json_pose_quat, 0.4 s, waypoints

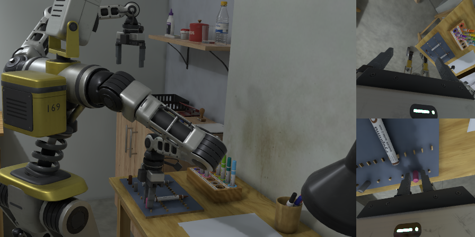R 232 -199 780, -7 4 -100, -53 -85 0, 26. L 487 129 1200, 0 0 -100, 0 -100 0, 110. Base. Camera -841 -1046 1400, 80 55 -23, 58 -81 6
{"right": {"position": [0.232, -0.199, 0.780], "rotation": [0.011, -0.960, 0.278, 0.041], "gripper": 0.026}, "left": {"position": [0.487, 0.129, 1.200], "rotation": [0.000, 1.000, 0.000, 0.000], "gripper": 0.110}, "base": [0.000, 0.000, 0.000]}

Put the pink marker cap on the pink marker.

{"right": {"gripper": 0.000}}
